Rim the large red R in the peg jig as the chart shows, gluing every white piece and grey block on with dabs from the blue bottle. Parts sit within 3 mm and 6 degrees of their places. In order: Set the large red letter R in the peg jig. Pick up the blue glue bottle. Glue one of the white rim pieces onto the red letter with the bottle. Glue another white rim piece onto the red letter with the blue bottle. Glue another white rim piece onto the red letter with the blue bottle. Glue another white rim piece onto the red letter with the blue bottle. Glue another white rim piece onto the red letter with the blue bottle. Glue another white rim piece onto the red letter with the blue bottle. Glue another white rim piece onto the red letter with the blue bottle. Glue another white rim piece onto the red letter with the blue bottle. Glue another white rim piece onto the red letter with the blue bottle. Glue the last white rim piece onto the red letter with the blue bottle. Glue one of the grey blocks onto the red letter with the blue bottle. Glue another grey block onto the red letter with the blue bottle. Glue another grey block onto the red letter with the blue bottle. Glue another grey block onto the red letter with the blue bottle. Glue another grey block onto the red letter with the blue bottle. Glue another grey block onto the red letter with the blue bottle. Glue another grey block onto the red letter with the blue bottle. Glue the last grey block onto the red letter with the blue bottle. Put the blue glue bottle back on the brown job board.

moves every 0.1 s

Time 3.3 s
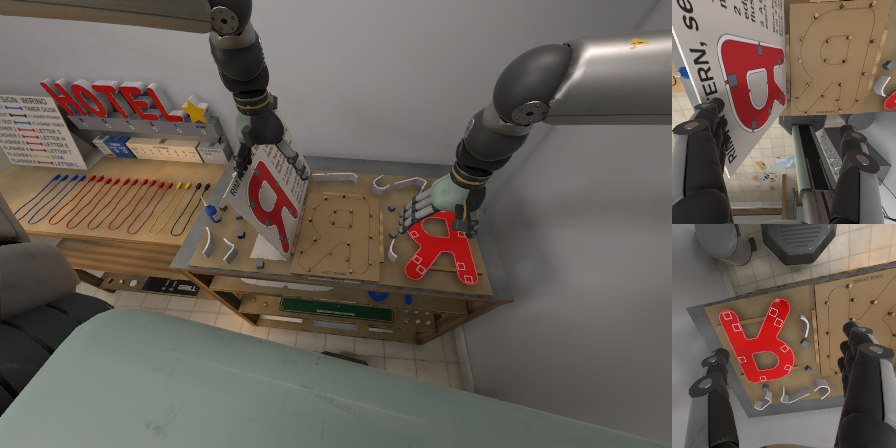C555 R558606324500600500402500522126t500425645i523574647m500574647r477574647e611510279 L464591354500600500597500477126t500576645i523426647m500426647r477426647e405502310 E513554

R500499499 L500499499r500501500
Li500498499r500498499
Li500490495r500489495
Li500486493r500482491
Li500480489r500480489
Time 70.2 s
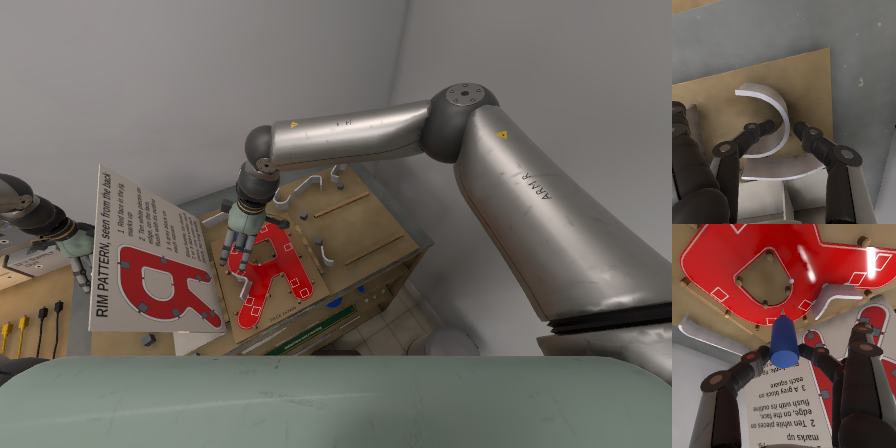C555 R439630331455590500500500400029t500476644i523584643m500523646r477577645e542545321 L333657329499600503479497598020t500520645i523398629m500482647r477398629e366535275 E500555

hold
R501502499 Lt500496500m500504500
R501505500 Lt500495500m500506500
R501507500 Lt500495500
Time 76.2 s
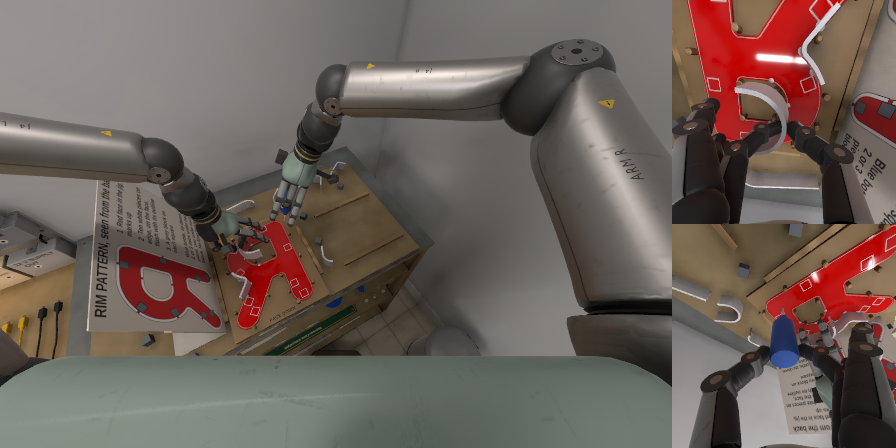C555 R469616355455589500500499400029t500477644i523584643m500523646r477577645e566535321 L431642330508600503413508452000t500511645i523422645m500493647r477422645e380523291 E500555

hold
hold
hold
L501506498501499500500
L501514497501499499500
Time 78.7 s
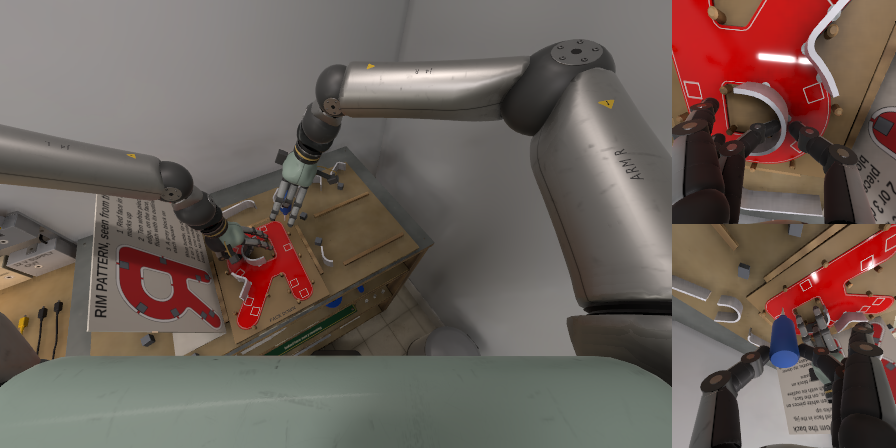C555 R469616355455589500500499400029t500477644i523584643m500523646r477577645e566535321 L431653330510599505413511451011t500516645i523419644m500487647r477419644e382528295 E500555

L501474499t500503500i500482488r500486492
L499461498500502500500i500488491m500498500r500487491
L497451497500505500500i500492494r500490492
L493446496500509501500i500495496
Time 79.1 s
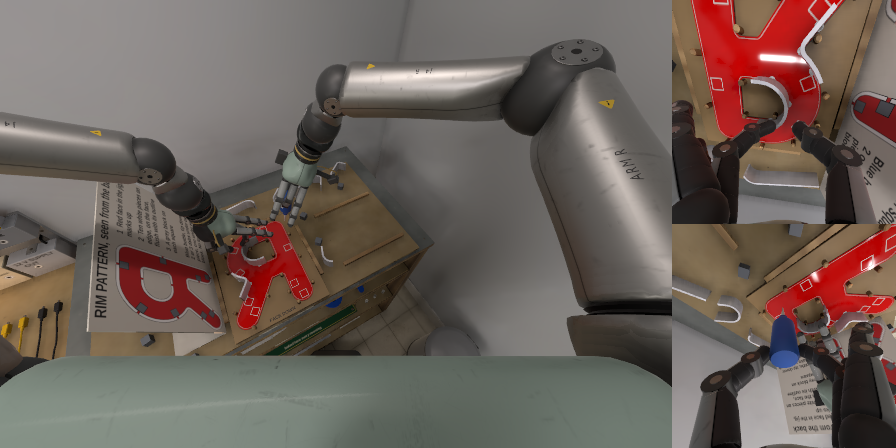C555 R469616355455589500500499400029t500477644i523584643m500523646r477577645e566535321 L431637329510599505412511455018t500519645i523400632m500483646r477401633e379519287 E500555

L489443495501514502500r500496496
L486440494501518502500i500499499
L483438493500520502500r500496496
L481438493500521502500e494481466
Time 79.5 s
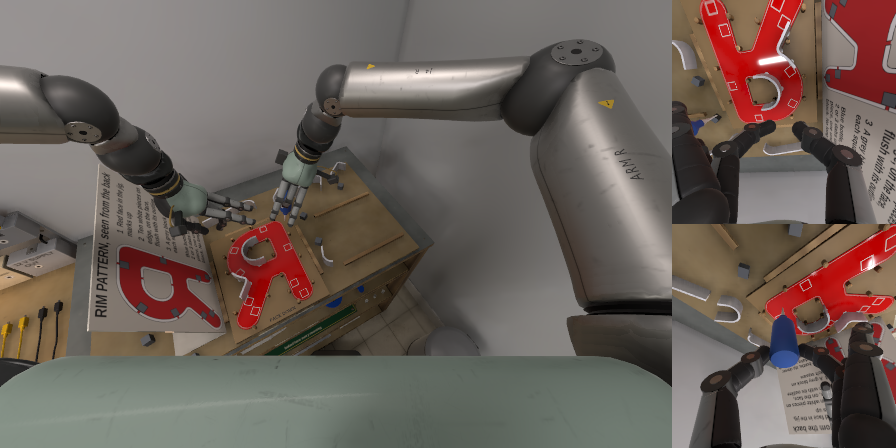C555 R469616355455589500500499400029t500477644i523584643m500523646r477577645e566535321 L424612327509599504403510478018t500519645i523398630m500483646r477402633e375507271 E500555

L478440492500522502500
L471446489499524502500
L462453486499527503500e502482467
L452466482499529503500e507478466
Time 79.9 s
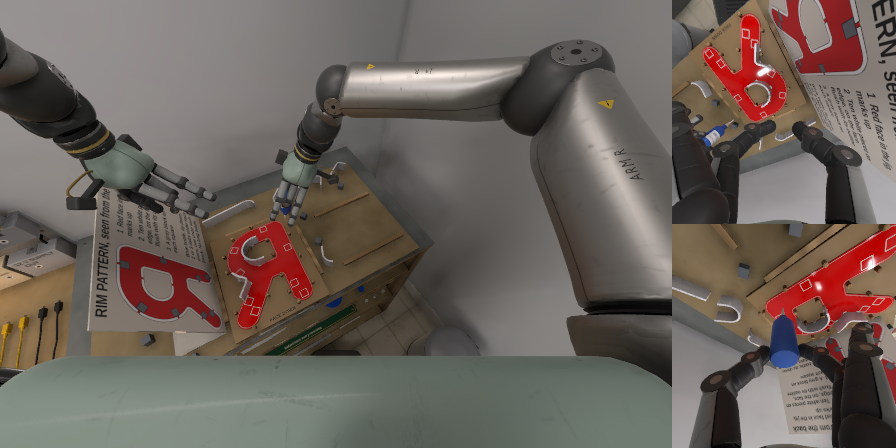C555 R469616355455589500500499400029t500477644i523584643m500523646r477577645e566535321 L411589323508600502401508515018t500519645i523398629m500483646r477402633e373501255 E500555

L444478479498529503500r500496496e510477468
L440489478498528502500e507486475
L440500478498528502500
L442514478498529502500
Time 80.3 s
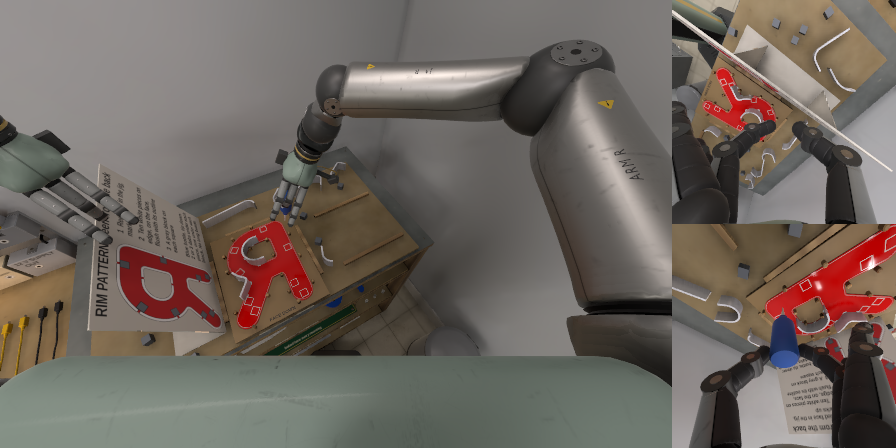C555 R469616355455589500500499400029t500477644i523584643m500523646r477577645e566535322 L387584314506600498416506555018t500519645i523398629m500483646r477403634e374496242 E500555

L446525480498528502500
L455539483498527502500r500496496
L465550486498524502500
L475558490499521501500
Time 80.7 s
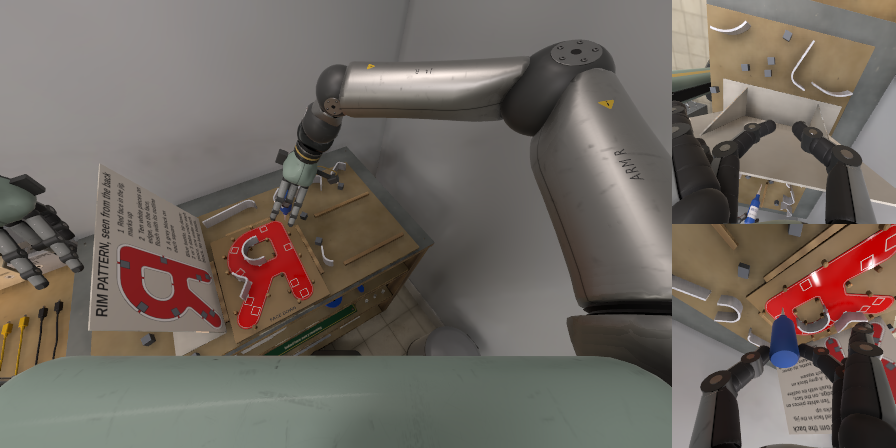C555 R469616355455589500500500400029t500477644i523584643m500523646r477577645e566535322 L367600307503600494444507582018t500519645i523398629m500483646r477403634e371501241 E500555

L482562492499519500500e482531514
L485563493500518500500r500496497e482534516
L485562493500518500500
L486559493500517500500
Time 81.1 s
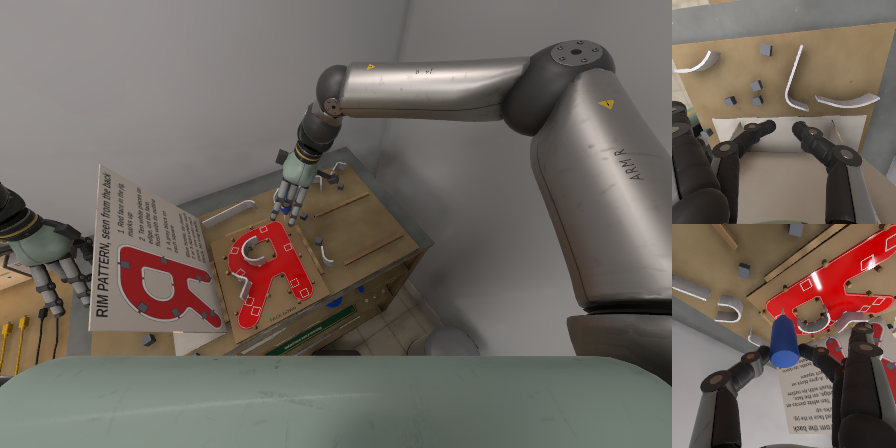C555 R469616355455589500500500400029t500477644i523584643m500523646r477577645e566535322 L360627305503600492469508595018t500519645i523398629m500483646r477402633e364515247 E500555

L488556493500516500500r500496496
L491543495500512501500
L494528496500508501500r500496497
L498513497r500498498
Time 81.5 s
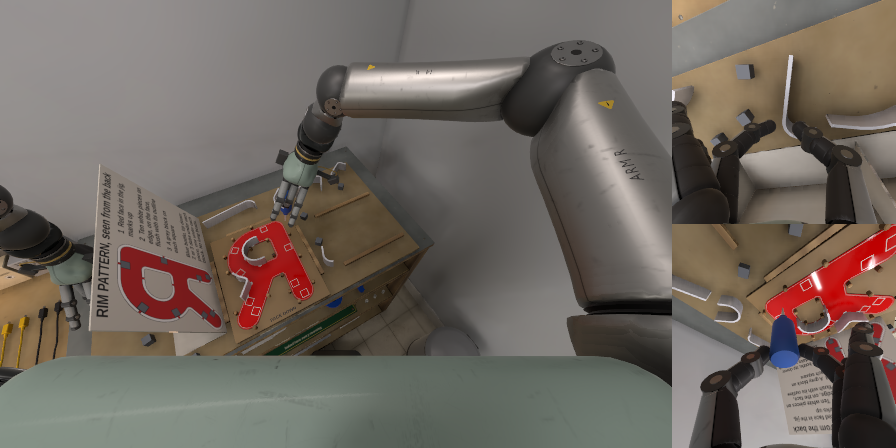C555 R469616355455589500500500400029t500477644i523584643m500523646r477577645e567535321 L355647303501600491487509599018t500519645i523398629m500483646r477401632e360526252 E500555

L500503498501501500500r500496496
Lr500498498
hold
hold
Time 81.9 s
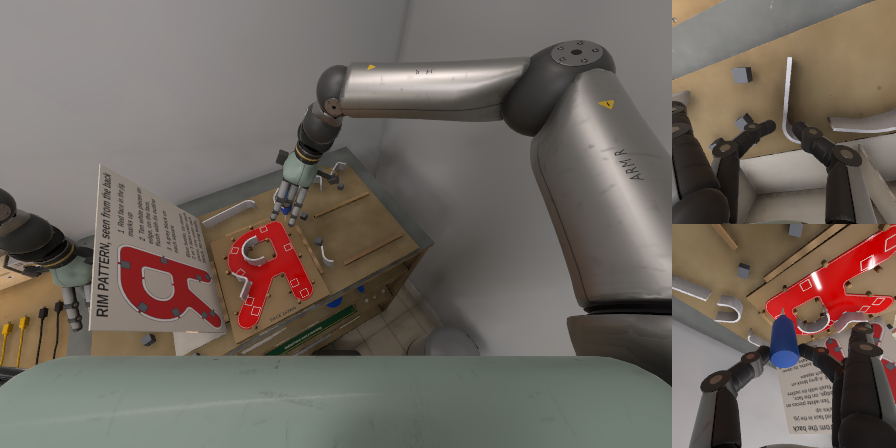C555 R469616355455589500500500400029t500477644i523584643m500523646r477577645e566535322 L355649303501600492488508599018t500519645i523398629m500483646r477397629e360527252 E500555

hold
L502504498
L502509498
L501514498
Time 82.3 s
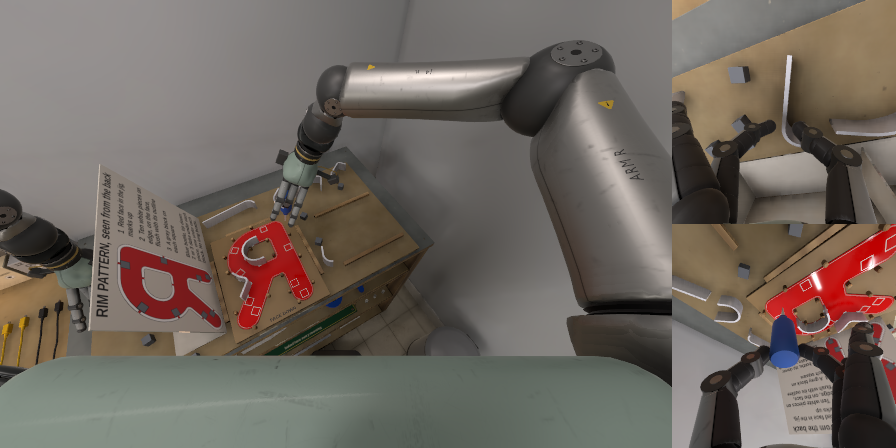C555 R469616355455589500500499400029t500477644i523584643m500523646r477577645e566535322 L355652303501600492488508599018t500519645i523398629m500483646r477397629e359529252 E500555

L501515498
L502514498
L501509498
L501503498500501501500
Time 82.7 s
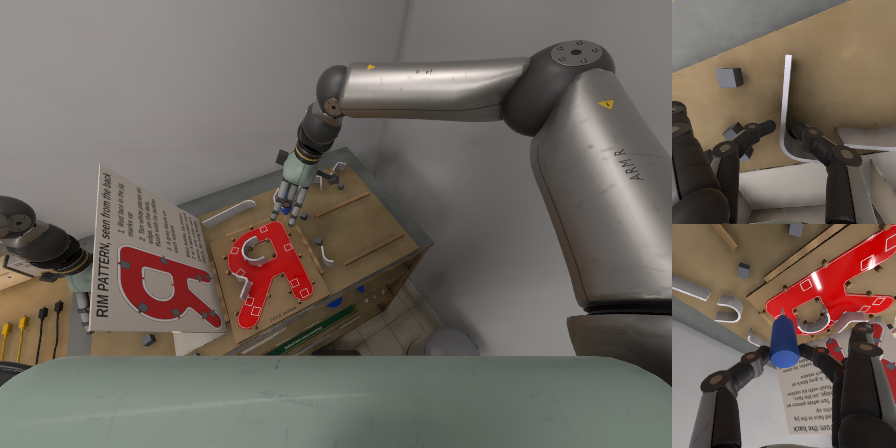C555 R469616355455589500500499400029t500477644i523584643m500523646r477577645e567535321 L355657303501600492488508599018t500519645i523398629m500483646r477397629e359534253 E500555

L501500498
L501498498500500500500
hold
Lt500499500m500501500
L501499499t500495500m500504500
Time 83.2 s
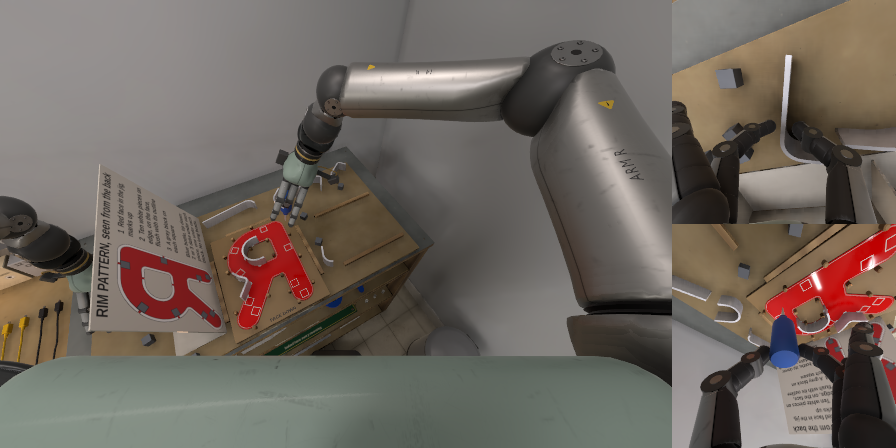C555 R469616355455589500500500400029t500477644i523584643m500523646r477577645e566535322 L355657303501600491489509599018t500519645i523398629m500483646r477397629e359534254 E500555

L502500499
L502499498t500495500m500505500
L501498498t500495500m500505500
Lt500495500m500505500
